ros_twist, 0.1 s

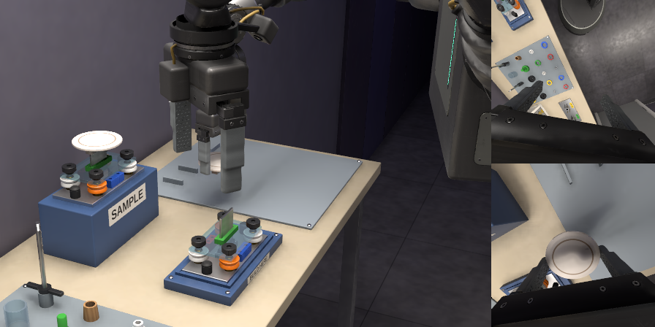R 522 -296 107, 1 0 -100, -48 -88 0, 92. L 420 359 400, 0 0 -100, -61 79 0, 110. Camera 267 1093 728, 13 -90 -41, -99 -15 1

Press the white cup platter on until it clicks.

right_twist: {linear: {x: -0.048, y: 0.220, z: 0.042}, angular: {x: 0.00, y: 0.00, z: 0.00}}
right_gripper: {position: 0.083}
left_twist: {linear: {x: 0.000, y: 0.000, z: 0.000}, angular: {x: 0.00, y: 0.00, z: 0.00}}
left_gripper: {position: 0.110}
